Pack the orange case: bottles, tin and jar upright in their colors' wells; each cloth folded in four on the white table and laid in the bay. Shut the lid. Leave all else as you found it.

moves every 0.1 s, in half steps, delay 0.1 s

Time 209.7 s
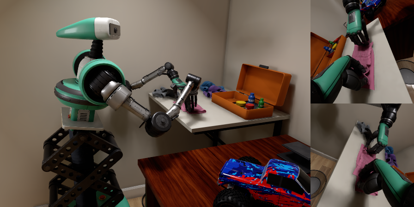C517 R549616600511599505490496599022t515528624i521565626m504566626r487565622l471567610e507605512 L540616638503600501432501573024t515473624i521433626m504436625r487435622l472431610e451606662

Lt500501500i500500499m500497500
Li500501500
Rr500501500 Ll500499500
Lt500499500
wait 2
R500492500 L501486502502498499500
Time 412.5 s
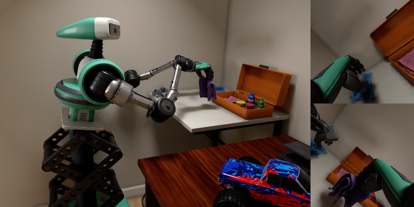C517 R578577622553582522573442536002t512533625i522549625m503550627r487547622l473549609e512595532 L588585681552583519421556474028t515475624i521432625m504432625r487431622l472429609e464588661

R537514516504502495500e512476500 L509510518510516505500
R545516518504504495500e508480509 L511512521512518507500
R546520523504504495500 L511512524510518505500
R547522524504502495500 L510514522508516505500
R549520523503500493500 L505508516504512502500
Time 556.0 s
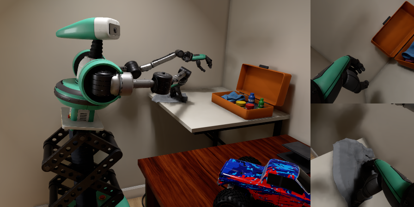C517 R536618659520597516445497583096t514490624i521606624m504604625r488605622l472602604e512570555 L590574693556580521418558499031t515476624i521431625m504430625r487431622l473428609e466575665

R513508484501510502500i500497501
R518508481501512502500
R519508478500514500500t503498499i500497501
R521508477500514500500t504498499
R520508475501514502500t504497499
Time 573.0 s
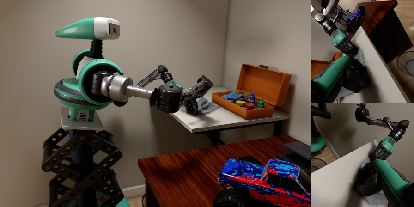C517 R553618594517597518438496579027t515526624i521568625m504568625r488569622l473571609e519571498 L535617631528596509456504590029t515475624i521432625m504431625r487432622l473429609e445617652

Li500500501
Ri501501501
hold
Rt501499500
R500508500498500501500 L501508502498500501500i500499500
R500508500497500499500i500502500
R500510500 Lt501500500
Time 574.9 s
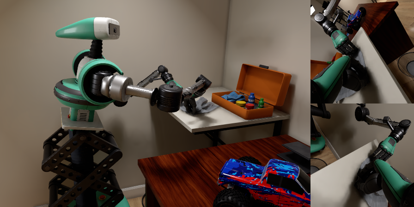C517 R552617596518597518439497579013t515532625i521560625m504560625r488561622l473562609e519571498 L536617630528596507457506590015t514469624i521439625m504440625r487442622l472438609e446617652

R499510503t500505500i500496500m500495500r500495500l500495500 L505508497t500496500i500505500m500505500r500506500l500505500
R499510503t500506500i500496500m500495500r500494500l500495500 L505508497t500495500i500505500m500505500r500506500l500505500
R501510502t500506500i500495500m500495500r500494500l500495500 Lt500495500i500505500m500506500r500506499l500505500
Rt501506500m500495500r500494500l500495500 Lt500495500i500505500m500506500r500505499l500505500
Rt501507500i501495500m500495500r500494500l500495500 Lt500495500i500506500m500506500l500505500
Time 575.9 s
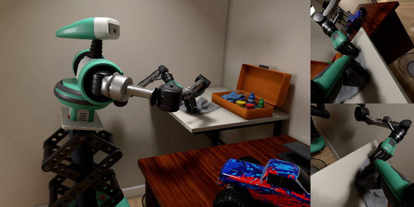C517 R551617597518597518439497579000t514539626i521553626m504550626r488547622l472549609e519571499 L536617629528596507457506590000t515462626i521447626m504449627r487453621l472451609e446617651

Lt501486495i500509497
Lm501507497
Li499508497
hold
R503508498498502501500 L501506502
R503500498498504501500 L502502503
R505490497499508503500 L505496504501498502500
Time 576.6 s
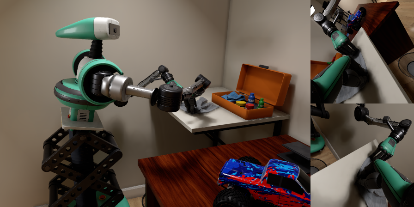C517 R551617597518597518439497579000t515540626i521553626m503549626r488547622l472549609e519571499 L537617629528596507457506590000t515462625i521448626m504450627r487453621l473451609e446617651

R505480497501510502500 L507486503501496502500
R503472498503514501500 L506478501501494502500
R502470499502518499500 L506472501502490499500
R502472499501522497500 L508472502499488498500
R504474499501522497500 L509472503498488497500e507490507
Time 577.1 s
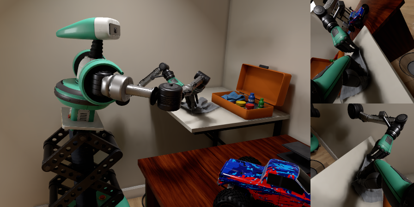C517 R553611596520597515452496588000t515540626i521553626m503549626r488547622l472549609e518568495 L539612629527596509450505587000t515462625i521448626m504451627r487453621l473451609e449614652

R504476499501522497500 L508474505498486497500e502490513
R503482501501522497500 L508478505498486497500e500490514
R503486501501520497500 L508480505498488497500e500492512
R501492502500516500500 L507484503498490497500
R501496502500512500500 L506490501498492497500
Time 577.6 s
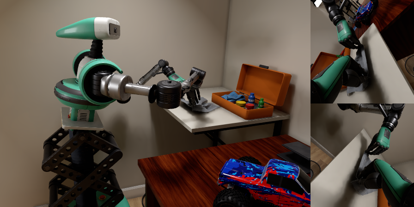C517 R554606596524596512469496595000t514540626i521553626m503549626r488547622l472549609e517565492 L541606631529595511441509580000t515462625i521448626m504451627r487453621l473451609e450612654

R503498501499508498500
L500498500500498500500
R499500498500502500500
hold
hold
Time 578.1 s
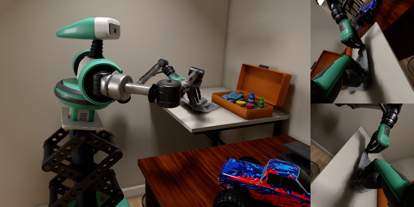C517 R554606596525596510473497596000t514540626i521553626m503549626r488547622l472549609e517564492 L541605631529595511439510579000t515462625i521448626m504451627r487453621l473451609e450612654

hold
R501492502502502499500 L503492501499498498500
R501480502505506497500 L503480501499494496500
R503468501507512496500 L503468501498490494500
R503460501508516495500e495480484 L503460501497488492500
R503446501510520493500e492474481 L506446501496484491500
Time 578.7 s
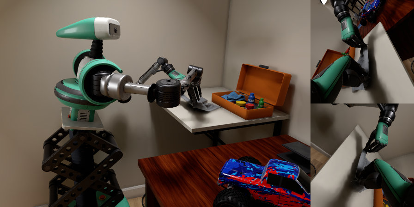C517 R555600596529595512480493598000t514540626i521553626m503549626r488547622l472549609e516562490 L542599631532594511435513575000t515462625i521448626m504451627r487453621l473451609e452611654

R503434501513524491500e491476482 L506434501497480488500
R501426502516526492500e490476480 L503428501497480488500
R497426499514526493500 L499428498497480488500
R496428498513522491500 L496428498497480488500e515474516
R493422497512516490500 L494422499496480486500e515466523
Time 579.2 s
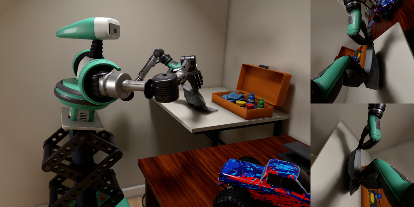C517 R555581596539591517501481598000t514540626i521553626m503549626r488547622l472549609e514556485 L543580631540590515424524561000t515462625i521448626m504451627r487453621l473451609e456606655

R488422496511514488500 L488422496494482487500
R484422494511514488500 L484422494495484489500
R482424490512514490500 L482424490495484489500
R476432489512514490500 L479432490495484489500
R473446489509510492500 L473446489495486489500
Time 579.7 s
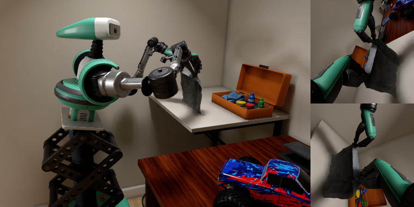C517 R551561595550584521512470595000t514540626i521553626m503549626r488547622l472549609e511551481 L539560629548586517419535547000t515462625i521448626m504451627r487453621l473451609e462598657

R472458490507506496500e488484486 L472460490496488491500e504484509
R478474493503504498500 L477474494498492494500e498484518
R485486495 L485484495499494498500e497486517
R493494497 L493494497e497492509
R497496499502500499500 L499496498500500500500e498498504
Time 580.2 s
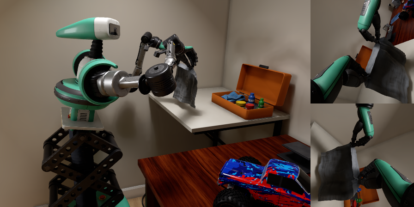C517 R546555593553582521514467593000t514540626i521553626m503549626r488547622l472549609e510548479 L534554627550584519418540541000t515462625i521448626m504451627r487453621l473451609e462595659

hold
L498500501
R500500500
hold
hold
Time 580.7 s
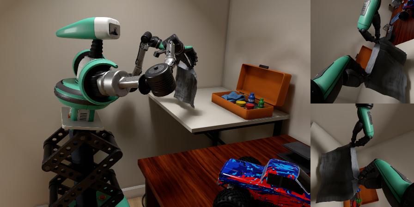C517 R546555593553582522514466593000t514540626i521553626m503549626r488547622l472549609e509548479 L534554627551584518418540541000t515462625i521448626m504451627r487453621l473451609e462594659

R499506498 L499506498
R496514498 L497514499
R496522498 L496522501
R496528498 L496526501
R501534502498500501500 L500534500
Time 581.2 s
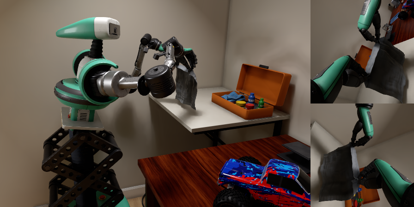C517 R546558592553582522514466593000t514540626i521553626m503549626r488547622l472549609e509549478 L533557627551584518418540541000t515462625i521448626m504450627r487453621l473451609e460597660

R509538503 L508540502
R519540507 L522540507501502502500
R530538509 L530538514
R537532512499500503500 L536532515502504503500
R538528514498500504500 L538528514501504504500
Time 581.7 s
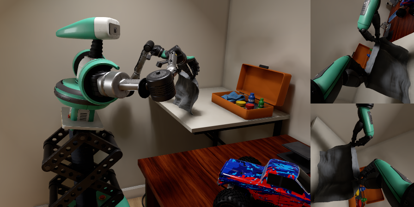C517 R550568594552582522514467593000t514540626i521553626m503549626r488547622l472549609e510553478 L538567629550585518418539542000t515462625i521448626m504450627r487453621l473451609e455603660

R538528514498502504500 L538528514498502504500
R538530514498502504500 L535528513498502504500
R536530515498500504500 L535528513501502504500
R533528514499500503500e510500520 L535528513
R528524510499500503500 L529524512499500503500
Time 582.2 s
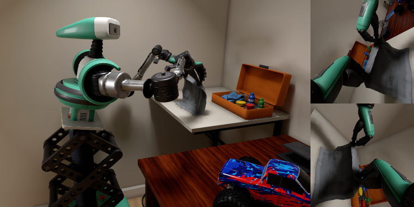C517 R560576598549585520516469594000t514540626i521553626m503549626r488547622l472549609e513556484 L548575633546587517417535544000t515462625i521448626m504451627r487453621l473451609e455603659

R522518507 L523520509499502503500
R515512505 L513512506
R509508503500500500500 L507508503500500500500
L503504501
hold
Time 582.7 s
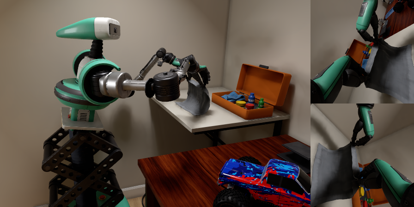C517 R565580600548586519516470594000t514540626i521553626m503549626r488547622l472549609e515556487 L553579635545588517417534544000t515462625i521448626m504450627r487453621l473451609e456603659

hold
L500498500
hold
hold
hold
R506504501 L504502502
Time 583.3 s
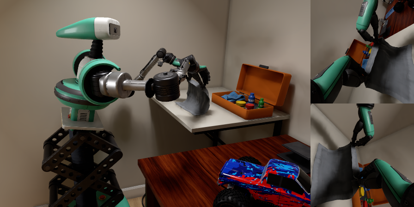C517 R565580600548586519516470594000t514540626i521553626m503549626r488547622l472549609e515556487 L553579635545588517417534544000t515462625i521448626m504450627r487453621l473451609e456603659

R514508503499500503500 L510508505
R522512507 L519514507499502503500
R528516510499500503500 L525518510
R536524515499500503500 L534524511498502504500
R541530516499502506500 L540530514499502506500
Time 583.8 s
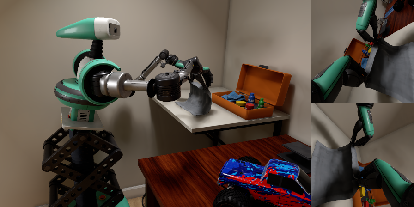C517 R571584602546587519517471594000t514540626i521553626m503549626r488547622l472549609e517558491 L559584637543589515417533545000t515462625i521448626m504451627r487453621l473451609e457602658

R544536516499502506500 L541532516499502506500
R546536515498500504500 L541536516499500506500
R543538515498500504500 L539538515499500506500
R540538514499500506500 L538536514499502506500
R532532512499500506500 L531534511
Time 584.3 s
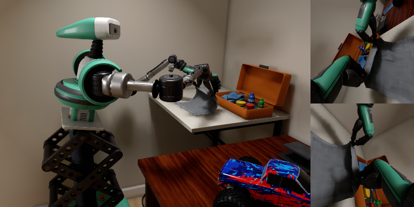C517 R583595607541590517519473594000t514540626i521553626m503549626r488547622l472549609e520562501 L570594641538592514416528546000t515462625i521448626m504451627r487453621l473451609e461599655

R524526508 L524526508499502503500e507490500
R516518506498500501500 L514518507e503488508
R509512503 L508510505e500488512
L503502501500500500500
hold
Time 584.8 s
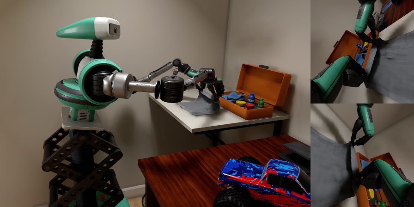C517 R587599609539591516520475595000t514540626i521553626m503549626r488547622l472549609e521564506 L574598642536592513416526547000t515462625i521448626m504451627r487453621l473451609e462597657

L500500500
hold
hold
R497492499 L494494499
R493486497 L489488498
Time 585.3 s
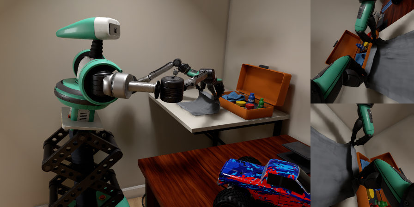C517 R587599609539591516520475595000t514540626i521553626m503549626r488547622l472549609e521564506 L574598642536592513416526547000t515462625i521448626m504451627r487453621l473451609e463596656

R485480495500498500500 L482482495
R478478493500496500500e496484483 L478480493498498501500
R466478489497494499500 L468478488
R456480484494492502500 L456480484499500503500
R452490481493490504500 L452490481499502506500
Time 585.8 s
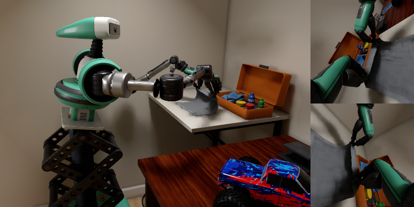C517 R581594606539591516516476596000t514540626i521553626m503549626r488547622l472549609e520561502 L568594640536592513415527546000t515462625i521448626m504451627r487453621l473451609e461597658

R453500483493488504500 L453502483499504506500
R456516484493488504500 L456516484501506504500
R456528484493488504500 L456526484501506504500
R459532484493488504500 L459530484500508507500
R460532486492486505500 L460532486501508509500
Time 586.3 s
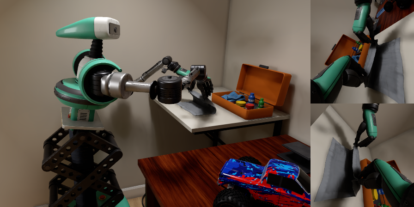C517 R568598601534593514506483598000t515540626i521553626m503549626r488547622l472549609e518562493 L554598635532594511416522550000t515462625i521448626m504451627r487453621l473451609e453604661

R462532486493486507500 L462534486500508507500
R465534487493486507500 L465536487498508508500
R472532490494488506500e497504492 L472532490498508508500
R478526493495490503500 L477526491500508507500
R487518494497492502500 L484518494
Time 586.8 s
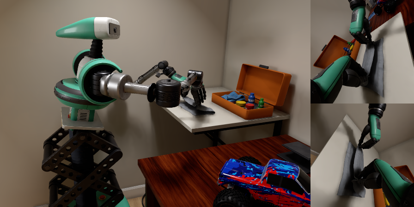C517 R560606598528595512495488599000t515540626i521553626m503549626r488547622l472549609e517564491 L546606632526596509419517555000t515462625i521448626m504451627r487453621l473451609e447608662

R492512498497496502500 L491510497499502503500
R496506498 L496504498
L500502500
L500500500
hold
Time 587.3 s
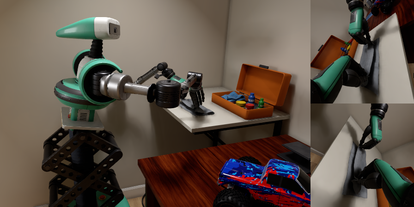C517 R558609597527596511493490599000t515540626i521553626m503549626r488547622l472549609e516564490 L544609631525597508419516557000t515462625i521448626m504451627r487453621l473451609e446609662

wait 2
Le505514482
Le509526463
L499502498e511528452
R500498500 Le508520461
hold
